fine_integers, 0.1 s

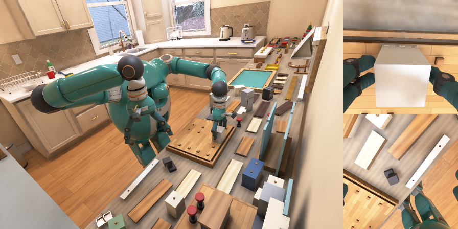R 401 -363 279, 0 0 -100, -79 -62 -1, 126, tips 0 -75 146, 12 74 147, -12 74 147. L 502 -2 75, 0 -5 -100, 0 -100 5, 60, tips 0 39 145, 12 -38 147, -12 -38 146. Base. Camera 794 -684 639, -56 66 -51, 80 58 -13
40146,-36305,27901,-28215,13683,-24,12610,0,-7493,14557,1151,7373,14670,-1151,7373,14670,50156,-240,7466,30921,5,0,5994,0,3912,14541,1152,-3797,14665,-1151,-3787,14644,0,0,0

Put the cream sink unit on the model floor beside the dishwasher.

40162,-36296,27924,-28216,13681,-25,12610,0,-7487,14560,1152,7360,14675,-1152,7360,14675,50096,-102,9727,30917,6,11,6709,0,4312,14541,1151,-4197,14666,-1151,-4187,14644,-6,-2,1
